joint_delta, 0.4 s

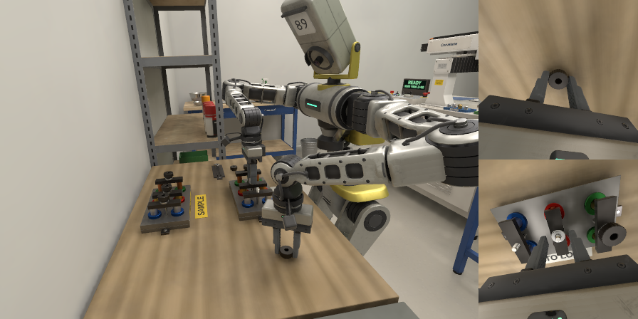R joints 98 11 -102 109 -85 77 97, 329 23 87, 0 0 -100, 0 -100 0, 38. L joints 88 82 -108 128 77 -74 107, 311 325 19, 0 0 -100, 86 -51 0, 33. Torso joints 425. Base. Camera 494 814 440, -14 -93 -33, -99 17 -4

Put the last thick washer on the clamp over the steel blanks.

R541635538559545550326500 L500500500500500500500490 B500500500
